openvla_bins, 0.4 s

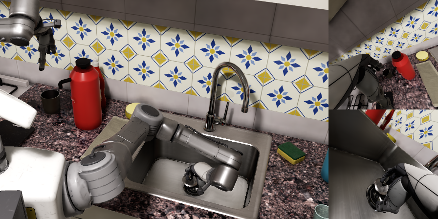R 119 293 1576, -13 65 75, -42 -72 55, 58, tips 13 17 134, 28 88 134, 2 94 134, -11 85 131. L -385 -169 1323, -3 83 55, 5 55 -83, 104, tips 9 10 133, 25 -112 135, 7 -113 135, -11 -113 131. Camera 1143, 3 -83 -55

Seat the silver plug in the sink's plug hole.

128 128 128 128 128 128 126 128 128 128 128 121 129 129 129 130 128 128 128 128 128 128 128 128 128 255 128 128 128 128 128 128 128 128 128 128 128 128
